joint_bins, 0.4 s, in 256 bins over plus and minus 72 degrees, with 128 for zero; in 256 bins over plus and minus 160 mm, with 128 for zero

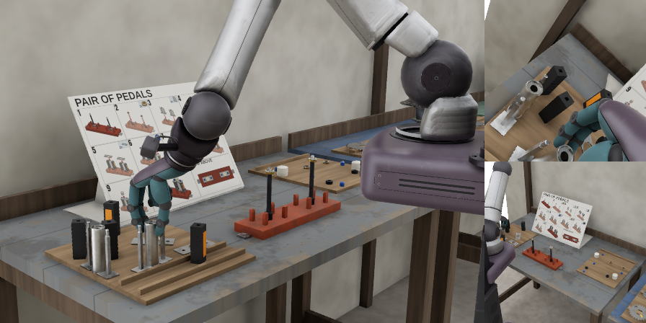R joints -8 49 33 111 77 -47 -50, 493 217 882, 0 0 -100, 98 -22 0, 19, tips 15 30 125, 24 64 125, 6 63 125, -10 40 66, -21 39 60. Torso joints 736. Base. Camera -82 1117 1261, 40 -89 -24, -91 -41 1

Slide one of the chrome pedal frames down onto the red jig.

128 128 128 128 128 128 128 7 128 130 127 127 126 128 128 126 127 128 128 124 129 128 125 128 128 128 128
